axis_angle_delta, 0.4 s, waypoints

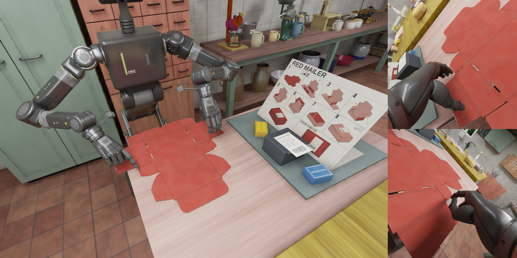R 464 -211 838, 19 11 -98, 86 47 22, 0, tips 32 78 95, 30 106 123, 5 41 64, -10 37 59, -22 37 55. L 440 187 870, -12 6 -99, -98 13 12, 88, tips 15 5 124, 21 -97 126, 4 -98 125, -12 -99 122, -28 -99 105. Base. Camera 1075 -174 1430, -71 33 -62, 45 89 -4

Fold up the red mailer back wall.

right position: 4.8 -0.3 -0.1; rotation: 0.44 -0.57 0.70 10.5; thumb: 0.1 0.1 0.0; index: -0.2 0.4 -0.2; middle: 0.0 0.0 0.0; ring: 0.0 0.0 0.0; little: 0.0 0.0 0.0
left position: -2.2 -2.5 -0.1; rotation: -0.31 -0.30 -0.90 18.5; thumb: 0.0 0.0 0.1; index: 0.0 -0.1 0.0; middle: 0.0 0.0 0.0; ring: 0.0 0.0 0.0; little: 0.0 -0.1 0.0
base: 0.0 0.0 0.0
